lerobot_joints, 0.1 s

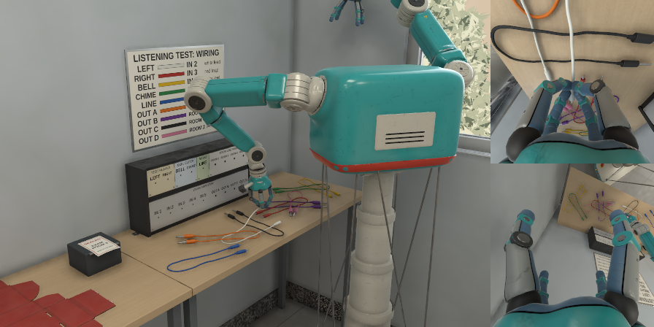R joints 136 27 -87 28 124 -115 -62, 481 -90 1487, 14 10 -98, -17 98 7, 126, tips 0 -73 123, 72 0 123, 0 72 123, -72 0 123. L joints 65 74 -120 128 34 -37 -11, 257 321 832, 10 -15 -98, 26 96 -12, 5, tips 0 7 121, 8 0 122, 0 -12 124, -12 0 124. Torso joints 549. Base. Camera -1316 776 1485, 93 -23 -29, -24 -97 -1
{"right_j1.pos": 135.6, "right_j2.pos": 27.3, "right_j3.pos": -87.1, "right_j4.pos": 28.3, "right_j5.pos": 123.6, "right_j6.pos": -114.6, "right_j7.pos": -61.8, "right_grip.pos": 100, "right_thumb_x.pos": 0.0, "right_thumb_y.pos": -72.6, "right_thumb_z.pos": 123.2, "right_index_x.pos": 72.4, "right_index_y.pos": 0.0, "right_index_z.pos": 123.3, "right_middle_x.pos": 0.0, "right_middle_y.pos": 72.4, "right_middle_z.pos": 123.3, "right_ring_x.pos": -72.4, "right_ring_y.pos": 0.0, "right_ring_z.pos": 123.3, "left_j1.pos": 64.7, "left_j2.pos": 73.9, "left_j3.pos": -120.3, "left_j4.pos": 128.2, "left_j5.pos": 34.5, "left_j6.pos": -37.0, "left_j7.pos": -10.6, "left_grip.pos": 4, "left_thumb_x.pos": 0.0, "left_thumb_y.pos": 6.9, "left_thumb_z.pos": 121.0, "left_index_x.pos": 7.9, "left_index_y.pos": 0.0, "left_index_z.pos": 121.6, "left_middle_x.pos": 0.0, "left_middle_y.pos": -11.9, "left_middle_z.pos": 123.9, "left_ring_x.pos": -12.1, "left_ring_y.pos": 0.0, "left_ring_z.pos": 123.7, "t1.pos": 549.2, "forward.pos": 0.0, "left.pos": 0.0, "turn_left.pos": 0.0}

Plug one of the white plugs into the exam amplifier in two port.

{"right_j1.pos": 135.6, "right_j2.pos": 27.4, "right_j3.pos": -87.1, "right_j4.pos": 28.5, "right_j5.pos": 123.6, "right_j6.pos": -114.6, "right_j7.pos": -61.7, "right_grip.pos": 100, "right_thumb_x.pos": 0.0, "right_thumb_y.pos": -72.5, "right_thumb_z.pos": 123.2, "right_index_x.pos": 72.3, "right_index_y.pos": 0.0, "right_index_z.pos": 123.3, "right_middle_x.pos": 0.0, "right_middle_y.pos": 72.3, "right_middle_z.pos": 123.3, "right_ring_x.pos": -72.3, "right_ring_y.pos": 0.0, "right_ring_z.pos": 123.3, "left_j1.pos": 63.1, "left_j2.pos": 84.2, "left_j3.pos": -118.8, "left_j4.pos": 130.1, "left_j5.pos": 36.7, "left_j6.pos": -35.6, "left_j7.pos": -4.2, "left_grip.pos": 0, "left_thumb_x.pos": 0.0, "left_thumb_y.pos": -9.1, "left_thumb_z.pos": 110.1, "left_index_x.pos": -16.5, "left_index_y.pos": 0.0, "left_index_z.pos": 103.1, "left_middle_x.pos": 0.0, "left_middle_y.pos": 18.6, "left_middle_z.pos": 101.4, "left_ring_x.pos": 18.4, "left_ring_y.pos": 0.0, "left_ring_z.pos": 101.2, "t1.pos": 549.3, "forward.pos": -0.2, "left.pos": 0.0, "turn_left.pos": 0.0}
